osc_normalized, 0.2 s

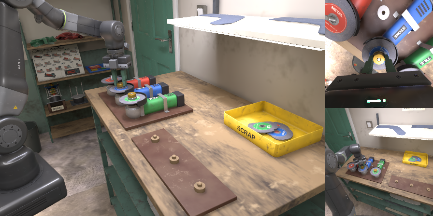R 546 19 120, 0 0 -100, 48 -88 0, 30. Base. Camera -54 -884 474, 62 67 -42, 71 -70 -7

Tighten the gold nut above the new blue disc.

[0.005, 0.001, 0.005, 0.000, 0.000, -0.077, 0.98, 0.000, 0.000, 0.000]
